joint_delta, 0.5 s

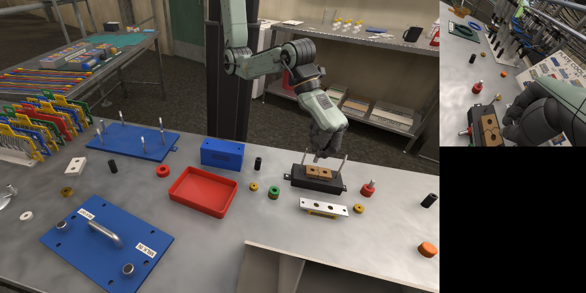R joints -35 13 102 5 -75 -7, 540 370 132, 4 4 -100, 74 67 6, 0, tips 20 45 149, 30 61 150, 8 67 150, -13 52 69. Torso joints 715. Camera 1079 192 518, -77 -16 -62, -21 98 2

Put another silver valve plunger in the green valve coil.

R566510506537482437500t500507498i499497499m500496498r500500500
